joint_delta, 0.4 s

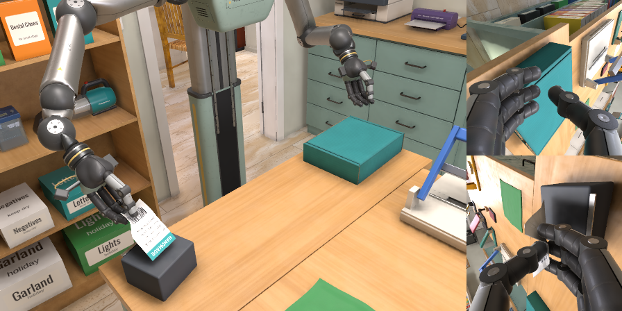R joints 43 86 -75 59 -13 40 -109, 534 -720 161, 74 23 -64, -61 -20 -77, 0, tips 0 -5 144, 23 2 145, 0 9 147, -23 3 145. L joints -7 27 -12 126 -33 -57 -134, 524 153 125, 71 -24 -67, 63 -22 75, 8, tips 0 14 145, 23 -13 146, 0 -12 146, -23 -12 146. Torso joints 882. Base. Camera 1220 -960 706, -67 52 -52, 64 76 -7

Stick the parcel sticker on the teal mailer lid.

R510510506510481499494500t500504499i500500500m500491496r500500500 Lt500500500i500500500m500500500r500500500 B500500500
